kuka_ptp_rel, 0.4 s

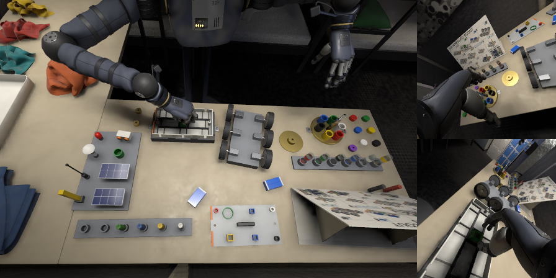R joints 71 61 -80 119 94 -54 -26, 433 -150 84, 1 0 -100, 22 98 1, 35, tips 15 22 124, 24 72 125, 6 72 125, -10 42 56, -22 41 51. L joints 95 89 -72 129 80 -79 41, 428 354 253, 0 0 -100, -100 0 0, 96, tips 15 12 123, 21 -106 124, 4 -106 125, -13 -107 122, -28 -104 102. Torso joints 702. Base. Camera 864 -182 744, -44 15 -89, 20 98 6

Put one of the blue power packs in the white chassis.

R: PTP_REL {A1 2.70, A2 -8.20, A3 1.82, A4 -14.71, A5 -1.94, A6 -1.58, A7 5.82}
R: GRIP(47.8)
R: SET_thumb({thumb_x -0.1, thumb_y -7.2, thumb_z -0.1})
R: SET_index({index_x 0.0, index_y 5.9, index_z 0.0})
R: SET_middle({middle_x 0.0, middle_y 4.8, middle_z 0.1})
R: SET_ring({ring_x 0.0, ring_y -2.1, ring_z 4.5})
R: SET_little({little_x -0.3, little_y -0.9, little_z 4.9})
L: PTP_REL {A1 -0.14, A2 0.25, A3 -0.11, A4 0.31, A5 -0.17, A6 0.26, A7 0.12}
SET_torso({t1 1.9})
